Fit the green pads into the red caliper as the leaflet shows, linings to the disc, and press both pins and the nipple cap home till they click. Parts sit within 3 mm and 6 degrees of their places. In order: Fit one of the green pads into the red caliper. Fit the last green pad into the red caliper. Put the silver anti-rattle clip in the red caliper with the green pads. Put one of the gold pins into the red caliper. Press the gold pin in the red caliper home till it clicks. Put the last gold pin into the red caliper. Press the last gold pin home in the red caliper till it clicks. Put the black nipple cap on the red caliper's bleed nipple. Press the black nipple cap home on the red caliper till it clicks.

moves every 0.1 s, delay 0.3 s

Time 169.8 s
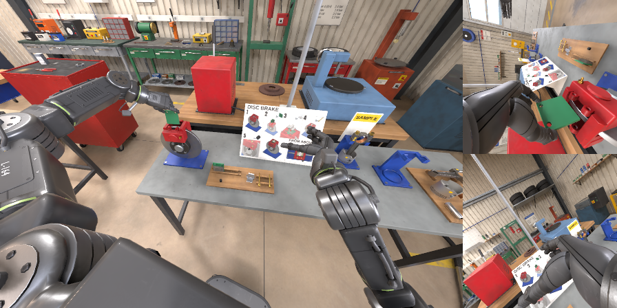C546 R545569331448523582583491555081t513490603i518589604m503590605r489590602l476588586e588616247 L433592400510579560401502513037t514495605i513429605m505462552r491464547l481464543e397553305

L502502500501500502500
L502504501501500503500
L502506501
L501507500
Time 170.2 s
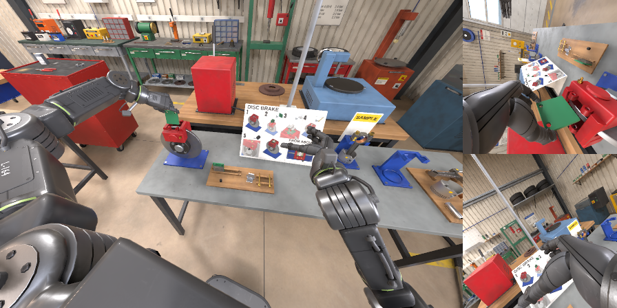C546 R545569331448523582583491555081t513490603i518589604m503590605r489590602l476588586e588616247 L434592400509579561401502513037t512495605i513429605m505462552r491464547l481464543e397553305

L501508499
L501507497
L500504494
L500502490
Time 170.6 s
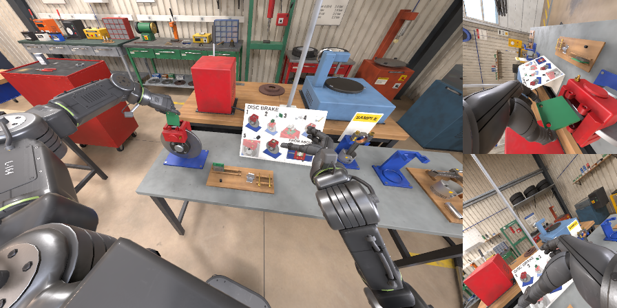C546 R545569331448523582583491555081t513490603i518589604m503590605r489590602l476588586e588616247 L434595401508579561401500513037t512495605i513429605m505462552r491464547l481464543e398554306

L499500488
L499499488
L499499490
L500499492
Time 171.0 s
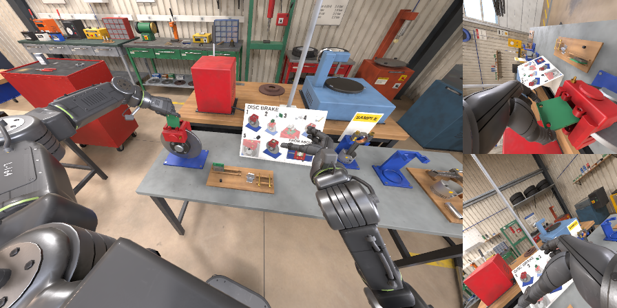C546 R545569331448523582583491555081t513490603i518589604m503590605r489590602l476588586e588616247 L434597399507579561401499513037t512495605i513429605m505462552r491464547l481464543e396555304

hold
hold
hold
L500499497
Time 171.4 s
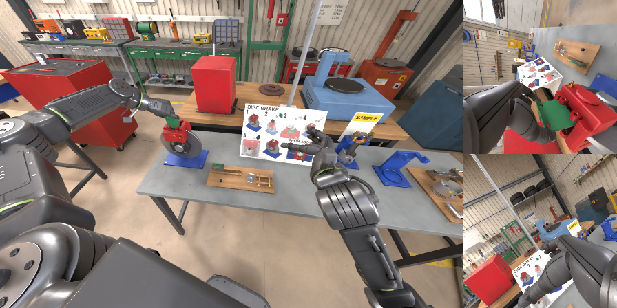C546 R545569331448523582583491555081t513490603i518589604m503590605r489590602l476588586e588616247 L433597396507579561401500513037t512495605i513429605m505462552r491464547l481464543e395555302

L499500496500499499500t501490500
L499502496500498499500
L500503497
L501504498
L501505498
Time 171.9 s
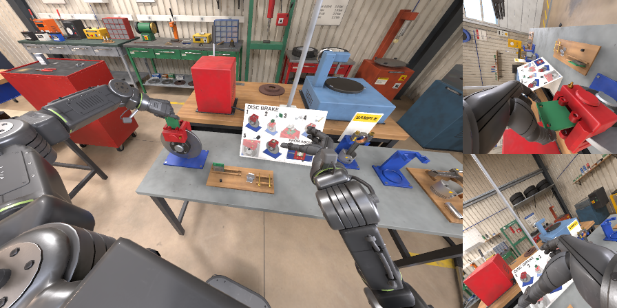C546 R545569331448523582583491555081t513490603i518589604m503590605r489590602l476588586e588616247 L433597396508579561401500512037t512495605i512429605m505462552r491464547l481464543e394555301

L501504498
L501502498
hold
L501499498
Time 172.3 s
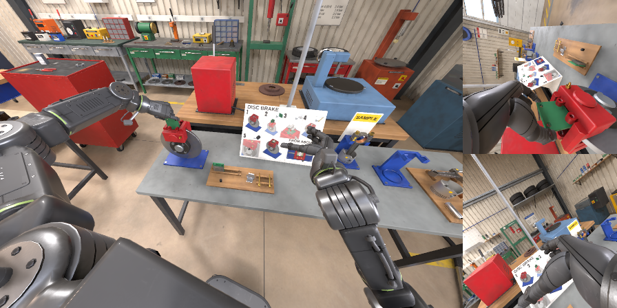C546 R545569331448523582583491555081t513490603i518589604m503590605r489590602l476588586e588616247 L433599396507579561401500511037t513495605i513429605m505462552r491464547l481464543e394556301

hold
hold
hold
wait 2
L501499497
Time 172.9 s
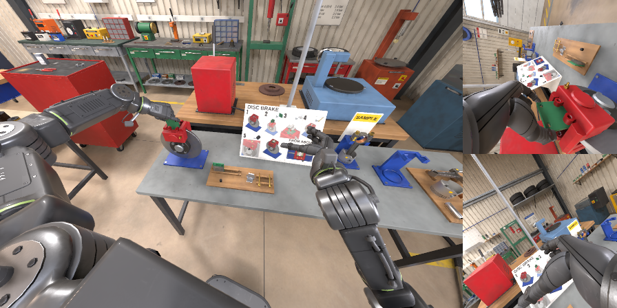C546 R545569331448523582583491555081t513490603i518589604m503590605r489590602l476588586e588616247 L433600396507579561401501511037t513495605i513429605m505462552r491464547l481464543e394556302

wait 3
L501500498
L501503499
L501506499
L501508499
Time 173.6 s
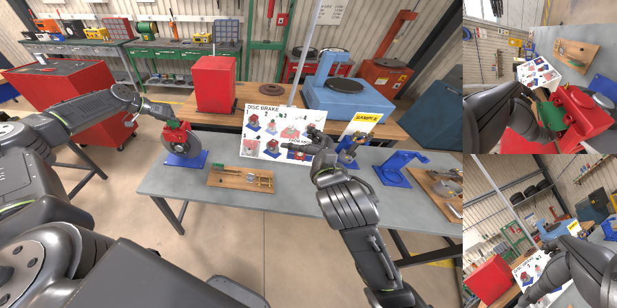C546 R545569331448523582583491555081t513490603i518589604m503590605r489590602l476588586e588616247 L433600396507579561401501511037t512495605i512429605m505462552r491464547l481464543e394556301

L501509499
L501509498
L501509498
L501507498
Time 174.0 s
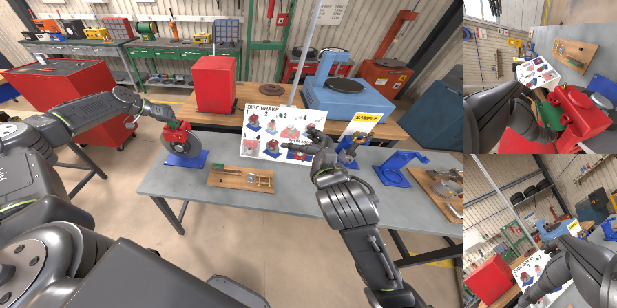C546 R545569331448523582583491555081t513490603i518589604m503590605r489590602l476588586e588616247 L433603396507579561401500511037t512495605i513429605m505462552r491464547l481464543e395556302

L501504499500501500500
hold
hold
hold
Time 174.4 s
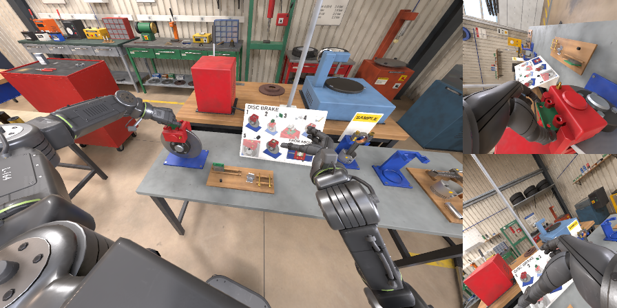C546 R545569331448523582583491555081t513490603i518589604m503590605r489590602l476588586e588616247 L433606396507579561401501511037t512495605i513429605m505462552r491464547l481464543e395557303

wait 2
Lt500495500i500505500
Lt499500500i500500501
Lt500501500i500499500
Lt500501500i500498500
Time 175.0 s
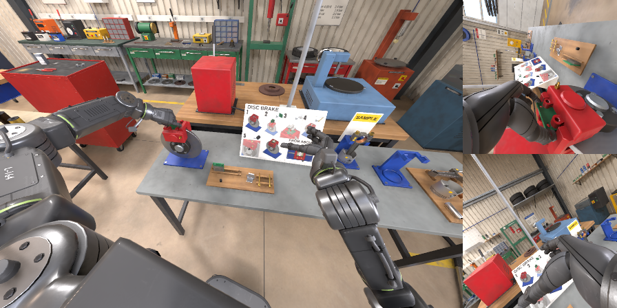C546 R545569331448523582583491555081t513490603i518589604m503590605r489590602l476588586e588616247 L433607396508579561401500512037t512496605i513429605m505462552r491464547l481464543e395557303

Lt500502500i500498499
L500499498i500497500
hold
Li500497500m500501504r500500503l500500502
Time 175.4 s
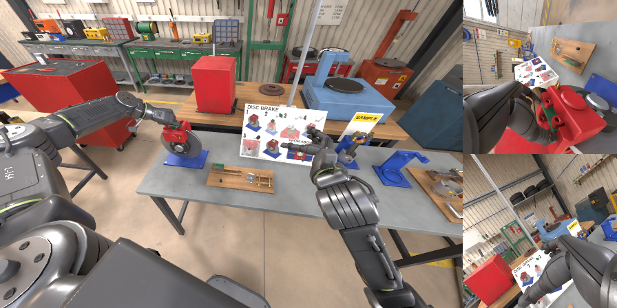C546 R545569331448523582583491555081t513490603i518589604m503590605r489590602l476588586e588616247 L433607396508579561401501512040t512497605i512427605m505462552r491464547l481464543e395557303

Lt500499500m500502506l500501503
Lm500501506r500503504l501502505
Lm500500506r500502505l501501503
Lr500500503
Lm500500503r500499503l500500501
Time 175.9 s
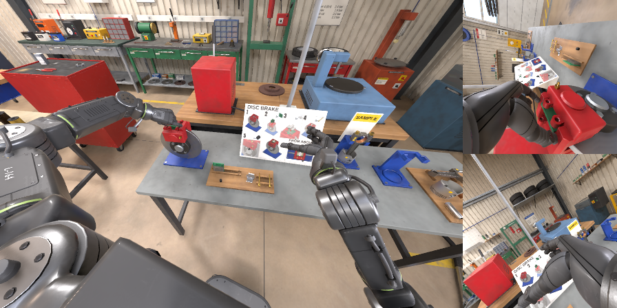C546 R545569331448523582583491555081t513490603i518589604m503590605r489590602l476588586e588616247 L433607396508579561401501512042t512498605i512424605m505464557r491464550l481465545e395557303

Lr500500502l500500501
L501497498m500500501r500501502
L501492498l500500501
L503485497500499499500t500499500i500503500l501501502
